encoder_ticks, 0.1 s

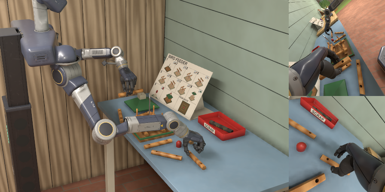R joints 60 49 -66 62 49 -45 -8, 611 -414 42, 10 0 -100, 100 -1 10, 38, tips 15 20 124, 24 73 125, 6 73 125, -10 40 66, -22 39 59. L joints 50 65 -82 86 97 -68 -52, 488 116 156, 1 -10 -100, -16 98 -10, 17, tips 16 -29 124, 24 -61 125, 7 -61 126, -10 -43 56, -22 -42 51. Torso joints 601. Base. Camera -254 -1771 1021, 38 84 -40, 91 -41 1
2728,2602,1295,2749,2607,1537,1954,38,15,20,124,24,73,125,6,73,125,-10,40,66,-22,39,59,2614,2787,1120,3029,3151,1277,1456,17,16,-29,124,24,-61,125,7,-61,126,-10,-43,56,-22,-42,51,601,0,0,2048

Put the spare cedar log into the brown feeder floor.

2727,2600,1295,2747,2606,1541,1953,38,15,20,124,24,73,125,6,73,125,-10,40,66,-21,39,59,2614,2787,1120,3030,3151,1277,1456,2,18,-50,117,22,-51,122,6,-51,122,-10,-43,56,-21,-41,51,601,0,0,2048
